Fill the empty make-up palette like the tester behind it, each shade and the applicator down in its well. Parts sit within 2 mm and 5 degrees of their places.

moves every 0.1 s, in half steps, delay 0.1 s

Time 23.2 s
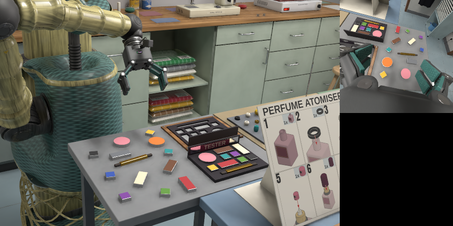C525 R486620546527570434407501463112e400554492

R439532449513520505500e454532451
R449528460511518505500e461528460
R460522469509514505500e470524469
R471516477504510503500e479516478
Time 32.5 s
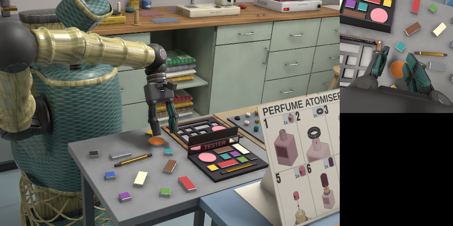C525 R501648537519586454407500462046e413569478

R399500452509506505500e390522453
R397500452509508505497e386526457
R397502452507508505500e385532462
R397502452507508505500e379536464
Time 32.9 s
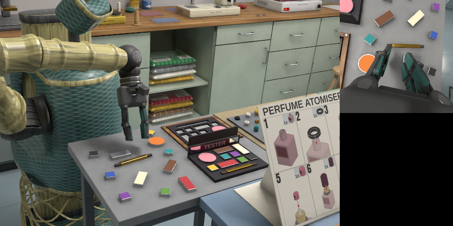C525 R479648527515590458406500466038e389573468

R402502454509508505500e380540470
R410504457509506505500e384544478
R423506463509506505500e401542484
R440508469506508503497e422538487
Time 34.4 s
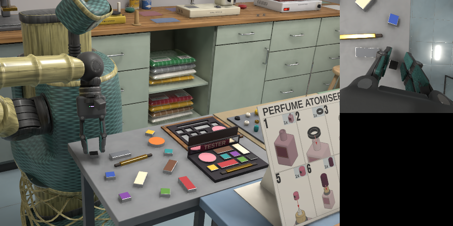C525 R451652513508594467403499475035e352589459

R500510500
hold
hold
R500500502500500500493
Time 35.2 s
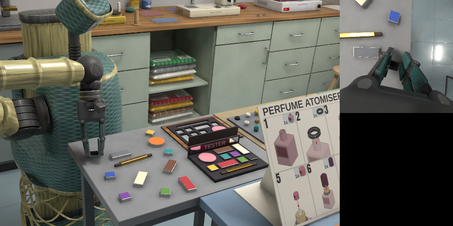C525 R452654514509594466403500474026e352589459

R504476503500498502500
R520470514498496502500
R542470527496494502500e556466509
R563478541496492502500e590460513
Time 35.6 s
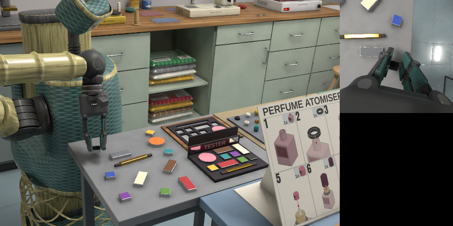C525 R454650515509594466404499472026e353587460

R579488551496492502500e611454519
R587496556496492500500e622454525
R590498560496492500500e622460529
R588500558496492500500e619468534
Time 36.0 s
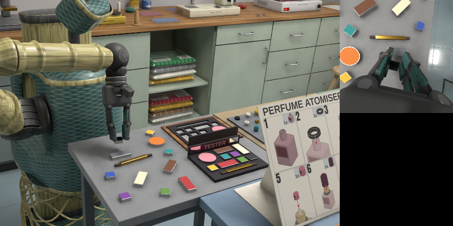C525 R471647526509593464406496467026e376577464

R590500558496492500500e613472539
R590500558496492500500e608474543
R588500558496492500500e604480546
R588500558496492500500e601484548
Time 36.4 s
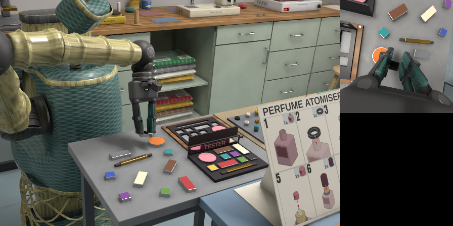C525 R490647539510592461408494462026e401571473

R587500556498492500500e597488549
R583500554498492500500e589492550
R577502551496490500500e580496549
R566506542496490500500e568500542
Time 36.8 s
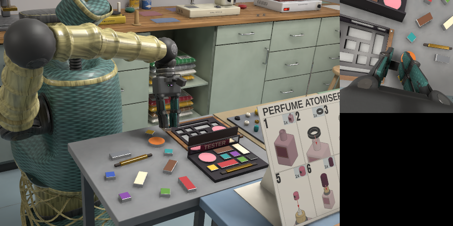C525 R508647551510591460410491457026e423568484

R552508532496492498500e552502532
R530512518496494498500
R513514508
R504508502500498500500
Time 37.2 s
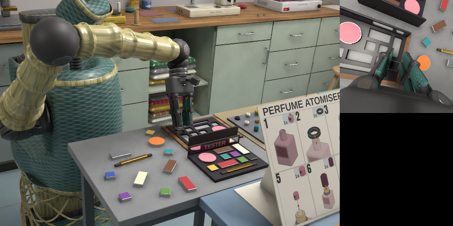C525 R518650557512590457412489453026e435568492

R502504500500498500500
hold
hold
R498502500502500498500
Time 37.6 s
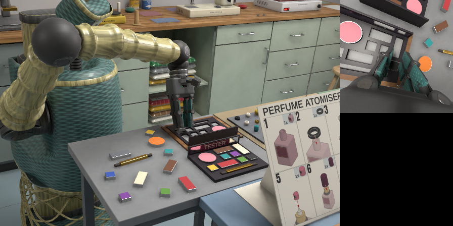C525 R518651557513590457413489452026e436568492

R498504500
R498504500
R500506502
R500506504
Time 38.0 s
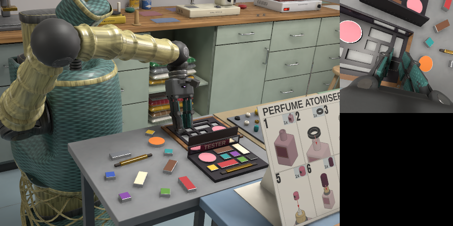C525 R518651557514590458413491452026e435569491

R500504504504500502500
R500506498516500496500
R497508494523500491500
R497506494517500492500
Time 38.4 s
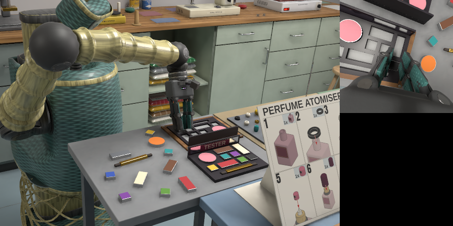C525 R518653557515592465413496452026e435571489

R500502498508500497500
hold
hold
R500500500500500500506
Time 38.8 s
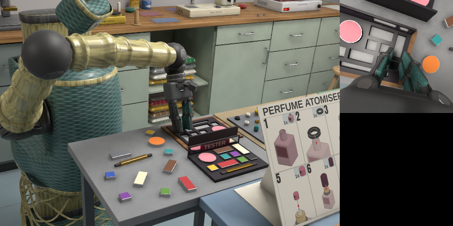C525 R518653556517594470413500451026e432574483

hold
hold
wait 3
R500490502500498500500
R498480500498494500500
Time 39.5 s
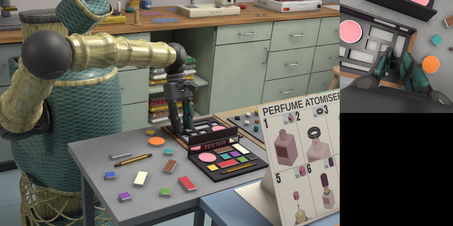C525 R518653556517594470413500451032e432574483

R484478500496484498500
R469482498496472497503
R459488495496466497503e459512465
R457494495494466497500e459516463
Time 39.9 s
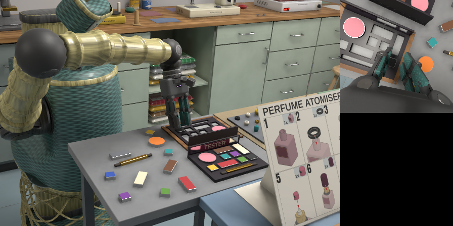C525 R514649556522593470419500441032e427573481

R455498495494466497500
R455498495496466497500
R455500495496468497500
R455502497496468497500
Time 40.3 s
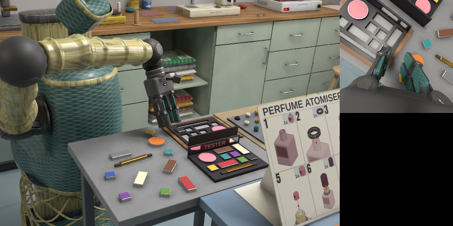C525 R505648555532591473437500423035e418576473

R455504497495466495500
R459508495497468494500e457534459
R471512497498474496500e474534467
R488514501498482498500
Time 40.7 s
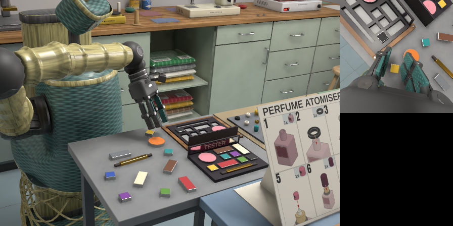C525 R495649555541589480457499410035e408582465

R496510502
hold
hold
hold
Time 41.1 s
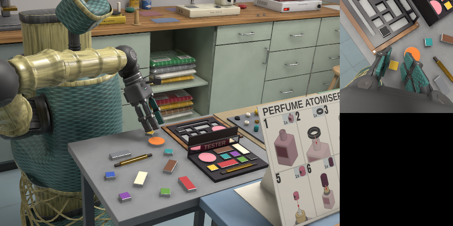C525 R494651555544588482465499406035e406585463

R502506498502498502500
R502514498502498502495
R502516498
R500510502
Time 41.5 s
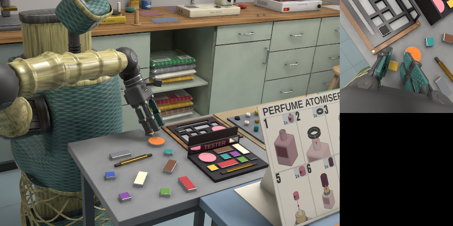C525 R494653554543589484465499406030e406586462

hold
hold
R500500500500500500494
hold
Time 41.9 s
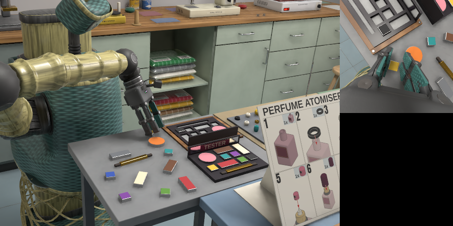C525 R494654554543589484465499406027e407586462

hold
hold
R500488500500498500500
R504476503500494500500
R526468513498484498500
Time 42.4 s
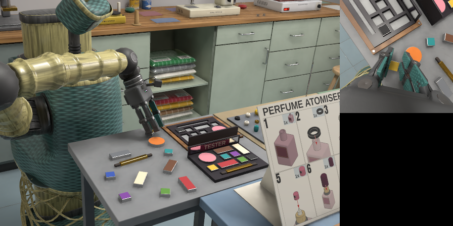C525 R494652554543589484466500406026e406586462

R551470522496472498500
R577480533496466498500e561520505
R593490539496464497500e580526510
R602496544495464495500e585526516
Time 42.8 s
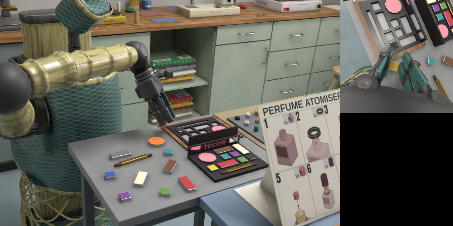C525 R506647560547588491486497401026e413588463

R602498544495464495500e583528518
R602500544497464494500e581532518
R602500542497466494500e577534519
R598500540497466492500e573538519
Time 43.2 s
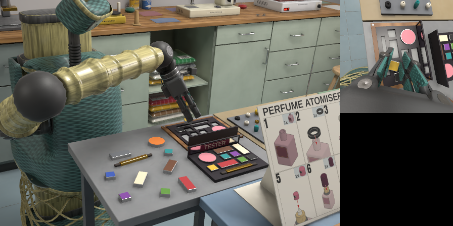C525 R528647569550587502513495401026e431593467

R591502537497464492500
R575506533497464492500
R558510527497466492500
R536512518499472494500
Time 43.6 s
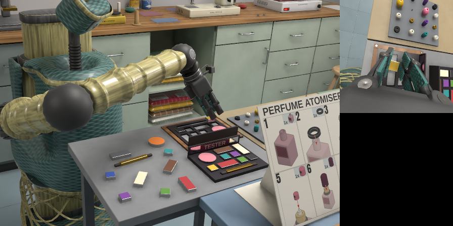C525 R546648577552585513538491408026e446601471

R517514508500482496500
R504510503500490498500
hold
hold
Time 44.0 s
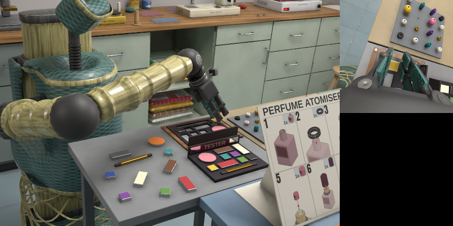C525 R549650579551584519548490413026e449607470

hold
R500504502502500498500
R498506502
R498506500502500500500
R498506500
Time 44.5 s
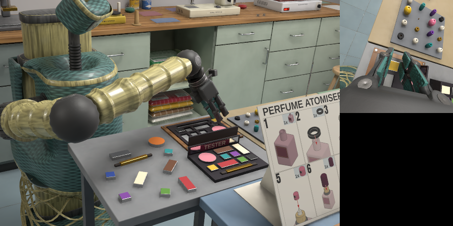C525 R549651579552583520548490413026e449608470

R498506502498500502500
R496504502499500506500
R500508500504500516500
R506510497509500523500
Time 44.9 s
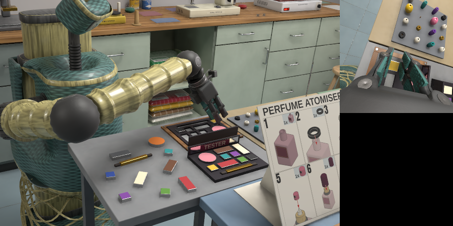C525 R549652579550584519548491413026e450608470

R506508499506500517500
hold
R500500500
hold
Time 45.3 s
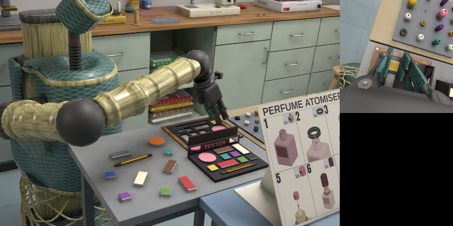C525 R550653579541589523549500413026e453611471

R500500500500500500506
hold
hold
hold
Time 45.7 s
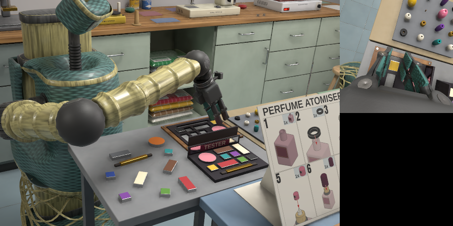C525 R550653579541589523549500413032e453611471

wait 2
R500488500
R500474496500502500500
R494460483500506500500
R486452465502510500500e470484486
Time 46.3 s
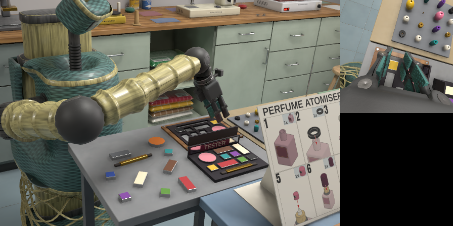C525 R550649578541589522548500412032e452609471

R474460437502512500500e450492468
R465476414500512500500e432502454
R462488400500512500500
R459496398500512500500
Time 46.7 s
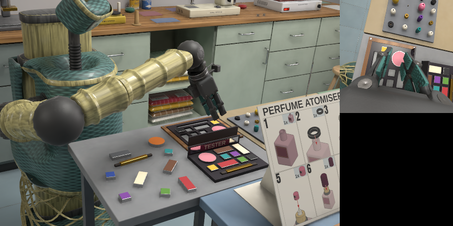C525 R544642563543588519540500408032e441607464

R459500398500512502500
R457502398500512502500
R459500398498512502500e419518460
R459498398498512500503e419522464
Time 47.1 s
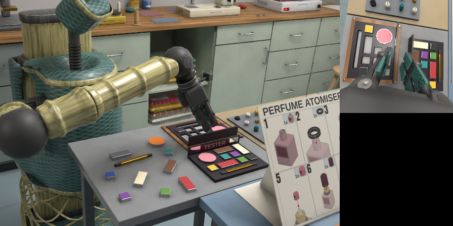C525 R535642541544588516532501405032e423611454

R459498398500512500500e417524466
R459500396500514500500e416520470
R459500396498514502500e420518475
R459500398498512502500
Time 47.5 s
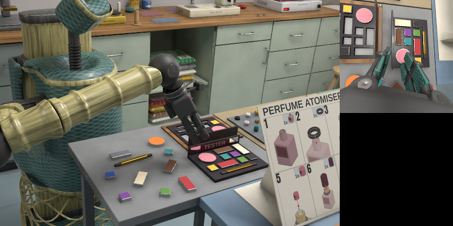C525 R526642519546588511523501403035e405616446

R459500398500512500500
R457500398500512500500
R457500398498512500500
R459500398498512500500e428522491
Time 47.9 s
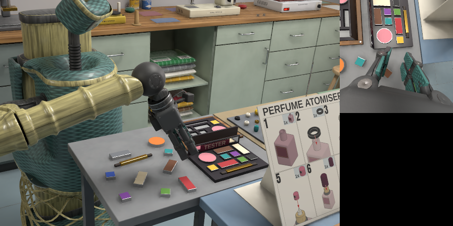C525 R517642497546588507514501401035e387620442

R462508404500512502500e437526492
R465518412500512502500e445524495
R474528433498514500500e455524495
R483536456498512500500
